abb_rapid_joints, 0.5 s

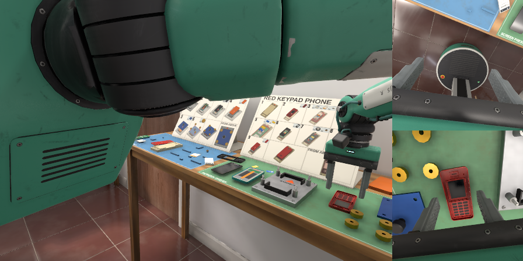R joints 106 62 -124 95 -84 69 -143, 584 -435 45, 0 0 -100, 11 99 0, 63. L joints 103 40 -84 116 105 -98 78, 482 139 263, 0 0 -100, 0 -100 0, 110. Torso joints 580. Base. Camera -84 -419 305, 80 56 -21, 58 -81 3
T_ROB_R: MoveAbsJ [105.6,61.6,-123.9,95.5,-84.4,69.2,-142.7], vmax, fine, tool0;
T_ROB_R: g_MoveTo 62.5;
T_ROB_L: MoveAbsJ [103.1,40.1,-84.0,116.0,105.4,-98.4,77.6], vmax, fine, tool0;
T_ROB_L: g_MoveTo 110.0;
Set_torso [579.6];
Set_base [0.0,0.0,0.0];

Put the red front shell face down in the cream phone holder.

T_ROB_R: MoveAbsJ [104.3,61.1,-123.9,94.8,-84.7,68.0,-142.8], vmax, fine, tool0;
